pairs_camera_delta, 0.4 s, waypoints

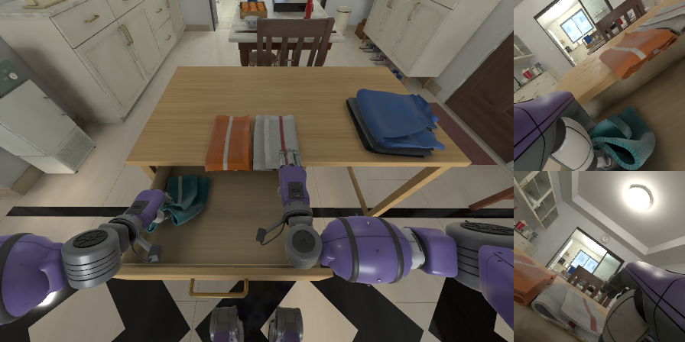R 76 6 517, 1 -21 98, 0 -98 -21, 96, tips 15 -12 123, 21 106 124, 4 106 126, -13 107 122. L -251 111 512, 0 35 94, -1 94 -35, 2, tips 16 -36 125, 21 -53 126, 9 -54 126, -13 -47 121. Base. Head 0 54. Camera 1214, 0 -58 -81

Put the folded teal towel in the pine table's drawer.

R: position x=+0 y=+0 z=+0 thumb thumb_x=+0 thumb_y=+1 thumb_z=+0 index index_x=+0 index_y=+0 index_z=+0 middle middle_x=+0 middle_y=+0 middle_z=+0 | L: position x=+0 y=+33 z=+5 rotation rx=-8.4 ry=-0.1 rz=+0.0 grip=-2 thumb thumb_x=+5 thumb_y=-45 thumb_z=-26 index index_x=-3 index_y=+27 index_z=-15 middle middle_x=-4 middle_y=+15 middle_z=-8 ring ring_x=+0 ring_y=+0 ring_z=+1 | base forward=+0 left=+0 turn_left=+0.0
